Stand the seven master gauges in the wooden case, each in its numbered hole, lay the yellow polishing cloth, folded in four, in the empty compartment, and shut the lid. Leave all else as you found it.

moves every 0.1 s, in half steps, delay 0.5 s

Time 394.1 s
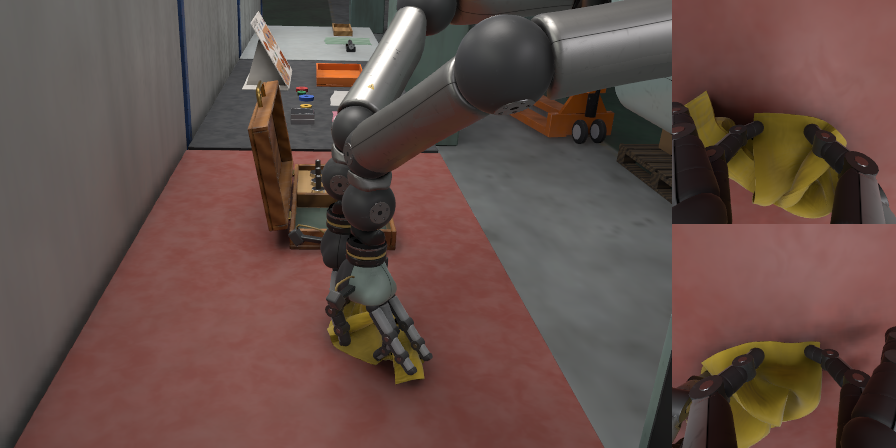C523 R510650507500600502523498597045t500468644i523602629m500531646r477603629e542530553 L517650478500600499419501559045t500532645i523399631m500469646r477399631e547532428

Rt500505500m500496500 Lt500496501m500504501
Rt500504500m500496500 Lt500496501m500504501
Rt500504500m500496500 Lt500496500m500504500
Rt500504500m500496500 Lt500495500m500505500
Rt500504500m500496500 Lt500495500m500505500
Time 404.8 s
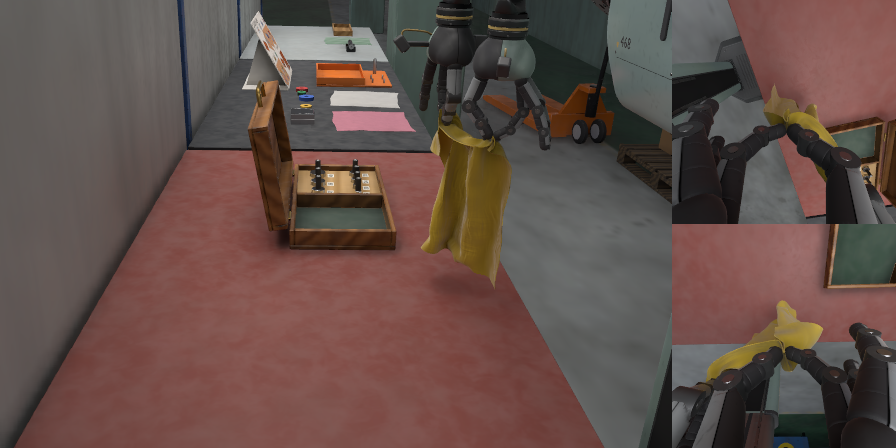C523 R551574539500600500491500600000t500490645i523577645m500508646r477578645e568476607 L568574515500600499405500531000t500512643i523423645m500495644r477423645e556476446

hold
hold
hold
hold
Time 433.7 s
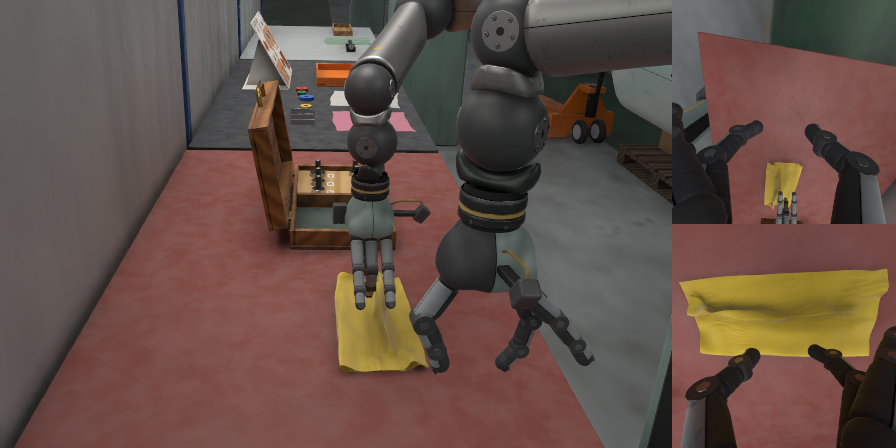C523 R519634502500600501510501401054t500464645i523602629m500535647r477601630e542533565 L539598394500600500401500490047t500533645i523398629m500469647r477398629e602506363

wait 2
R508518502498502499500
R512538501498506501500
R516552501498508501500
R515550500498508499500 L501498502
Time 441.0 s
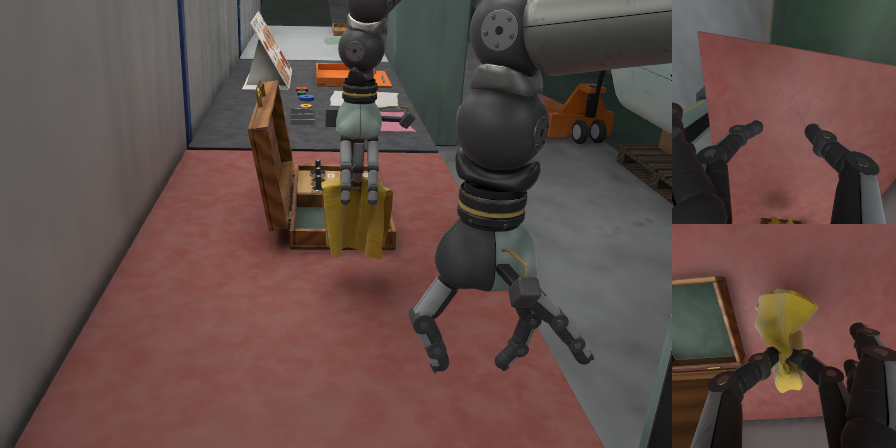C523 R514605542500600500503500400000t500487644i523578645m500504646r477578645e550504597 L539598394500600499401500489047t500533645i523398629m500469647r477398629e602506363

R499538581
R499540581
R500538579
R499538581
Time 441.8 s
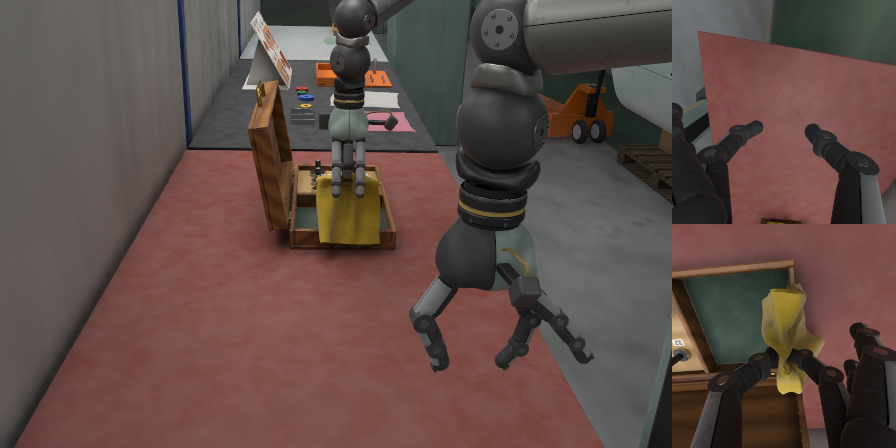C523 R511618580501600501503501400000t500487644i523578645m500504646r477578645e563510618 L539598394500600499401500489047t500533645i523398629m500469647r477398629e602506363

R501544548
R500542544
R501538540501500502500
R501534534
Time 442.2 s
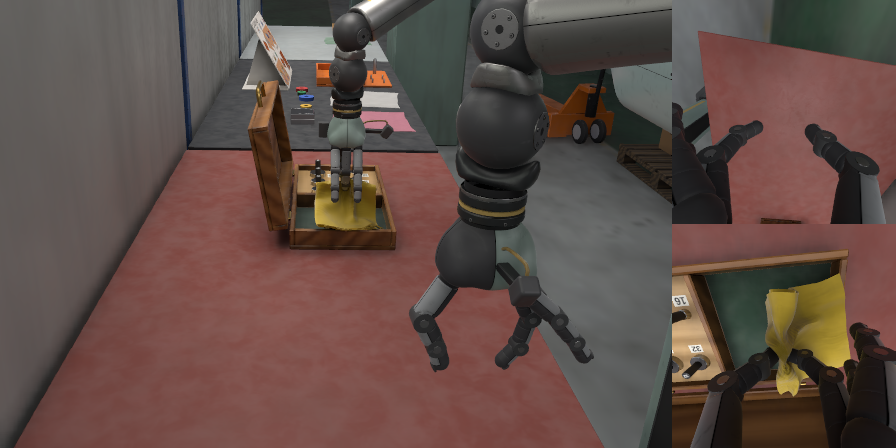C523 R511627596501600501503500400000t500487644i523578645m500504646r477578645e567515623 L539598394500600499401500489047t500533645i523398629m500469647r477398629e602506363

R502532530
R500530527
R503522520
R502510509
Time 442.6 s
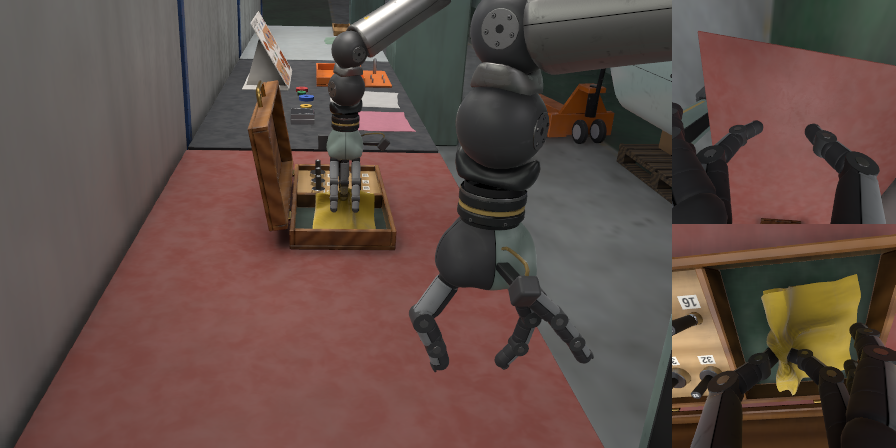C523 R510637606501600501503501400000t500487644i523578645m500504646r477578645e568521625 L539598394500600499401500489047t500533645i523398629m500469647r477398629e602506363

hold
hold
hold
hold
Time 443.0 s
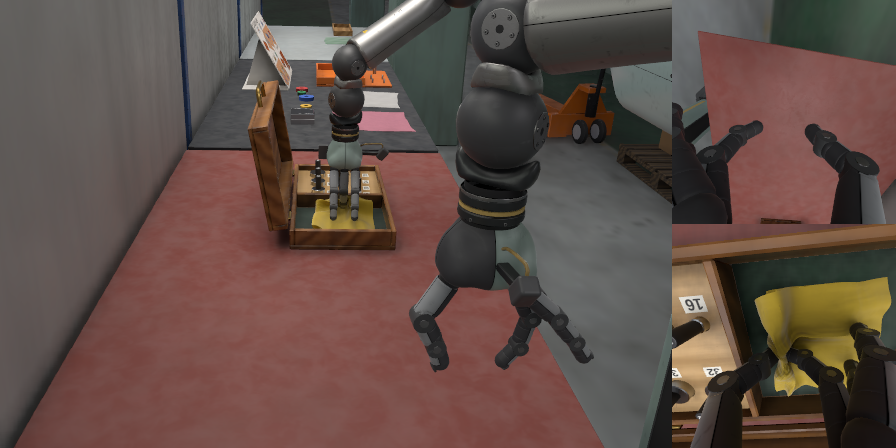C523 R510644613500600501503501400000t500487644i523578645m500504646r477578645e568525624 L539598394500600499401500490047t500533645i523398629m500469647r477398629e602506363

hold
R501498498
hold
R502498499
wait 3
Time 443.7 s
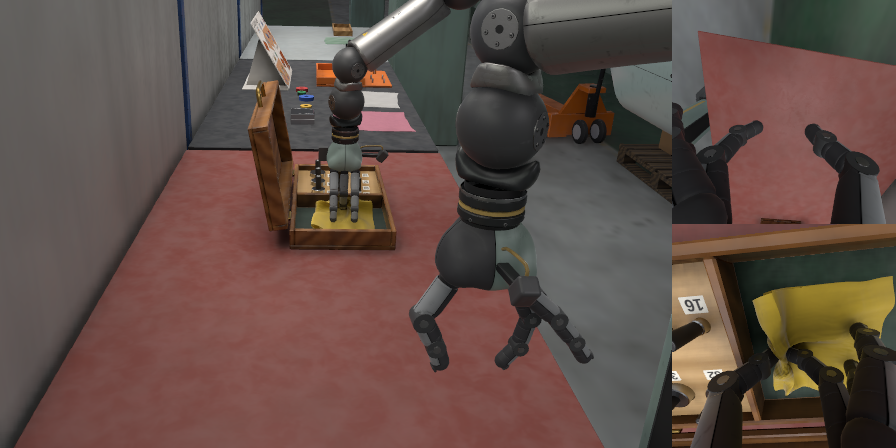C523 R510645613500600501503501400000t500487644i523578645m500504646r477578645e568526624 L539598394500600499401500489047t500533645i523398629m500469647r477398629e602506363

Rt500518491i500504498m500473482r500503498
Rt500506497i500514492m500492494r500513492
Rt500495500i500520488m500511499r500520488
Rt500492501i500517489m500515501
Rt500490502i500512491m500516502r500511492
Rt500494501m500509501r500507494
Rm500503500
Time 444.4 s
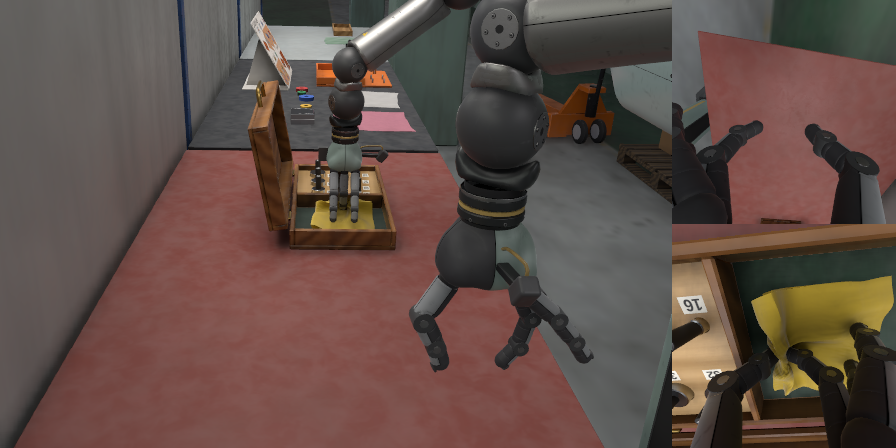C523 R510645613500600501503501400000t500487644i523579645m500504646r477578645e568526624 L539598394500600499401500490047t500533645i523398629m500469647r477398629e602506363

R502498501
R503488505i500501499r500501499
R502474513
R502454513
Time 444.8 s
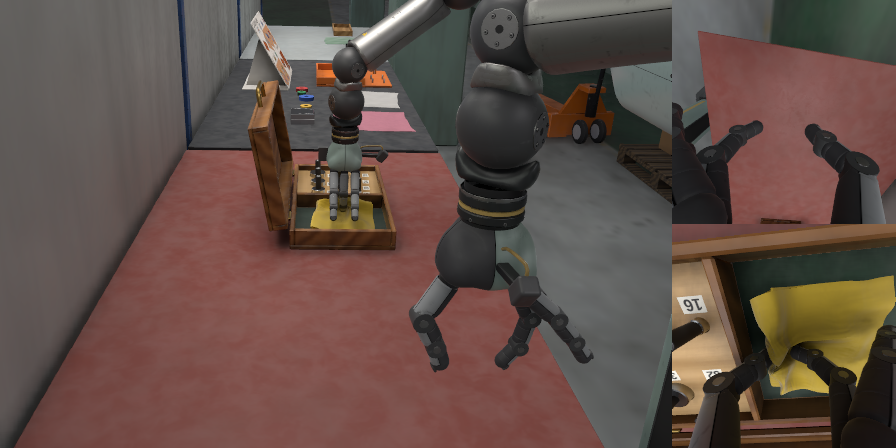C523 R510645613500600501503501400019t500481644i523599632m500517646r477598633e568526624 L539598394500600499401500489047t500533645i523398629m500469647r477398629e602506363

R501438511
R500426508498488501500
R500424508497472503500
R495422509496454505500
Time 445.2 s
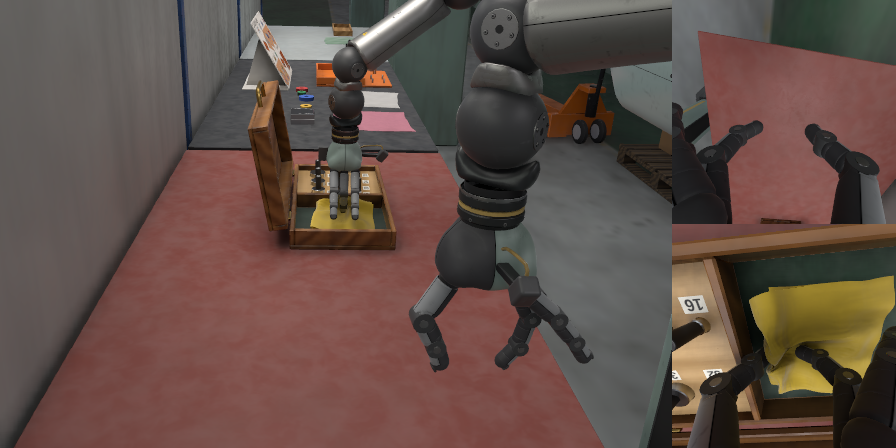C523 R510644613500600501503501400025t500478645i523602630m500520646r477603629e569526624 L539598394500600499401500489047t500533645i523398629m500469647r477398629e602506363

R493420508496438507500
R493420510493430508500
R490418512493428508500
R486420511493428510500
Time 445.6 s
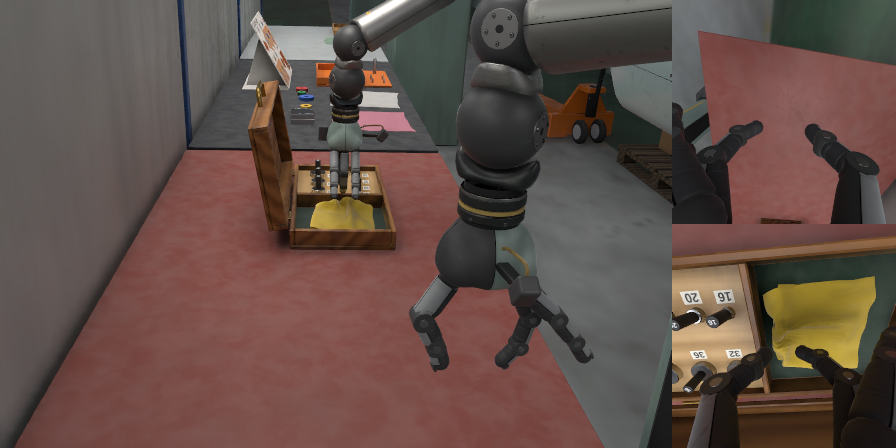C523 R510632616499600500506500400025t500478645i523601630m500520646r477603629e573520628 L539598394500600499401500489047t500533645i523398629m500469647r477398629e602506363

R480422511495428511500
R474426511499432512500
R464426508502438515500
R454428507510450522500
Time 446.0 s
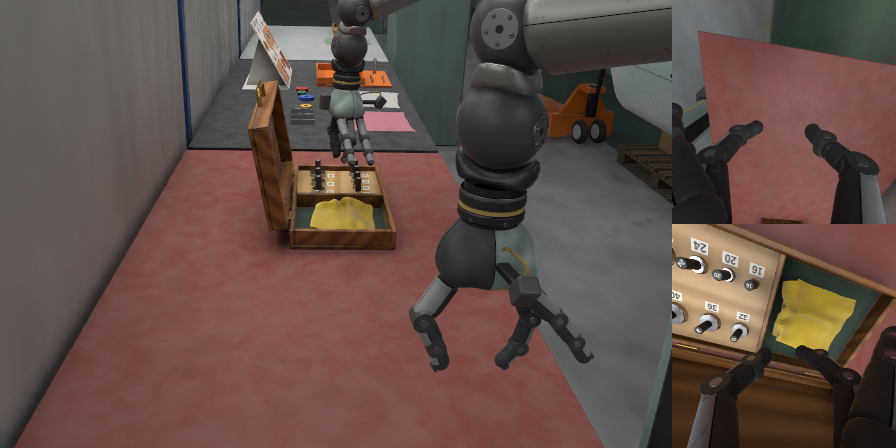C523 R508615618495600495547498412025t500478645i523601630m500520646r477603629e579512633 L539598394500600499401500489047t500533645i523398629m500469647r477398629e602506363

R443428508516464530500e502484499
R435432508519472535500
R431438509519474535500
R426440510519474535500
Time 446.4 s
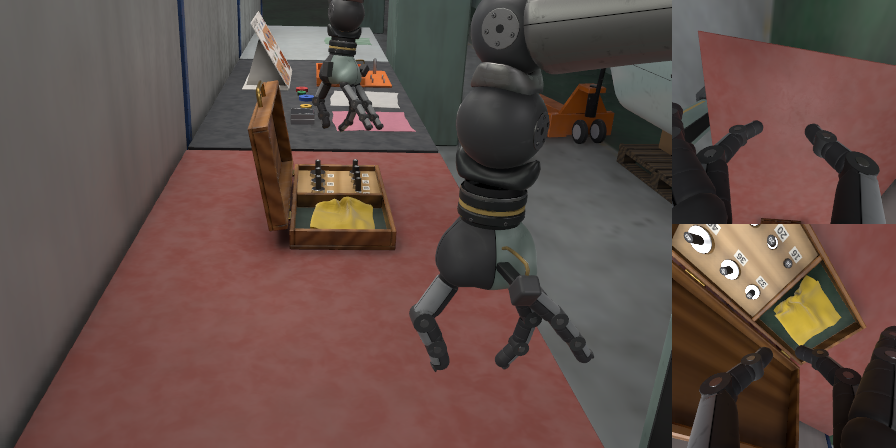C523 R503598620492599488585500448025t500478645i523601630m500520646r477603629e581505633 L539598394500600499401500489047t500533645i523398629m500469647r477398629e602506363

R427442508518476532500
R438452505515480527500
R457466504511486520500
R476480503507492512500
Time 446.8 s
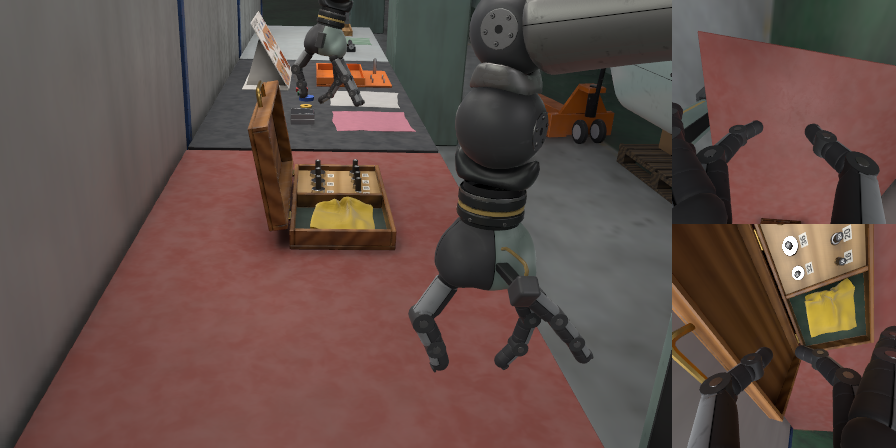C523 R490583622476597493595522477025t500478645i523601630m500520646r477603629e582501633 L539598394500600499401500489047t500533645i523398629m500469647r477398629e602505363

R493490502
hold
hold
hold
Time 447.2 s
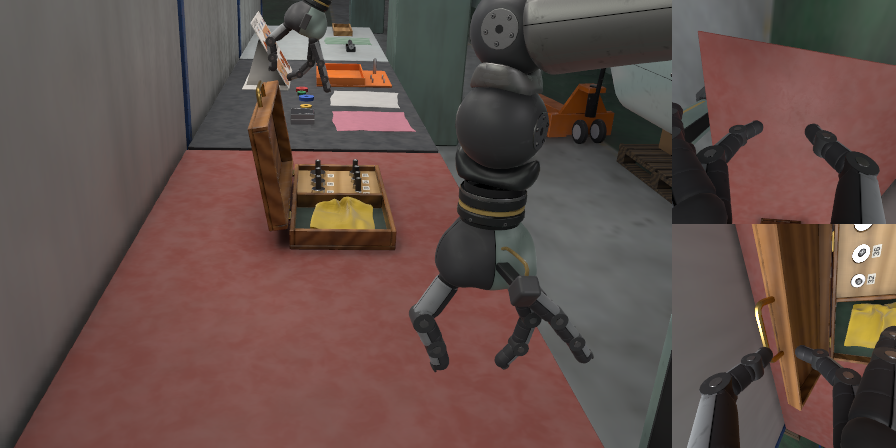C523 R474572624455589498589545498025t500478645i523601630m500520646r477603629e581499632 L539598394500600499401500489047t500533645i523398629m500469647r477398629e602505363

hold
hold
R504500499
hold
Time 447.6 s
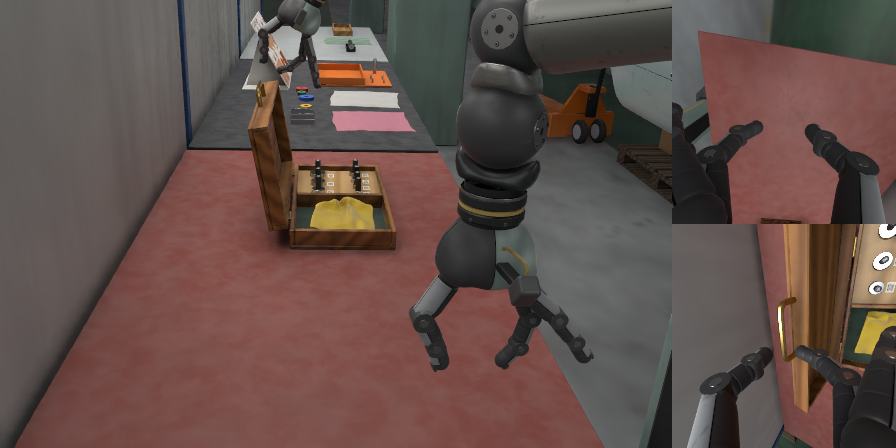C523 R471569624451587499587549503025t500478645i523601630m500520646r477603629e581499632 L539598394500600499401500490047t500533645i523398629m500469647r477398629e602505363

hold
R490518499
R475538499
R470546497
R471542498
R479536500
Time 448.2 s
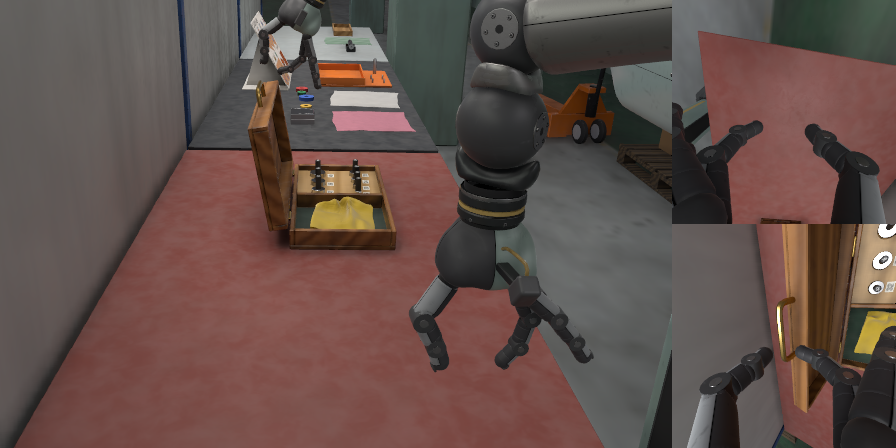C523 R471569624451587499587549503025t500478645i523601630m500520646r477603629e581499632 L539598394500600499401500489047t500533645i523398629m500469647r477398629e602505363

R487528500
R494514498
hold
hold
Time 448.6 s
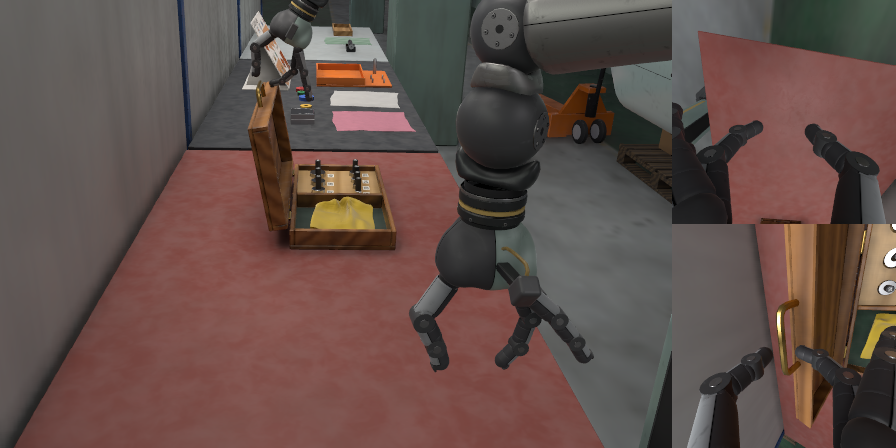C523 R465577624451587499587549503025t500478645i523601630m500520646r477603629e576501629 L539598394500600499401500489047t500533645i523398629m500469647r477398629e602505363

Rt500501500m500499500
Rt500505500m500495500
hold
Rt500505500m500495500
